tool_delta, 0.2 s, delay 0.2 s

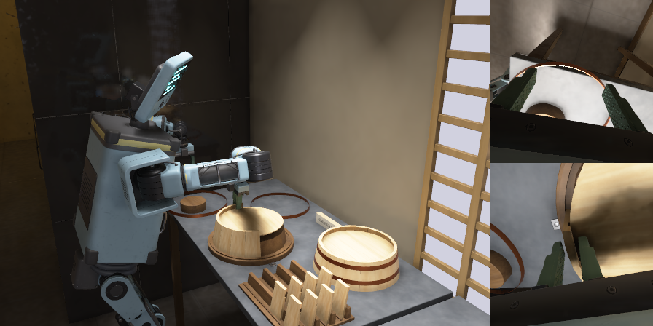R -44 764 1727, -7 98 17, 42 18 -89, 21. L -323 753 2154, 0 100 -2, 89 0 46, 88. Base. Camera 884, 0 32 95, 100 1 0

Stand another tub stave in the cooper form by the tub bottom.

R494530456500498490500 L500500500 B500500500
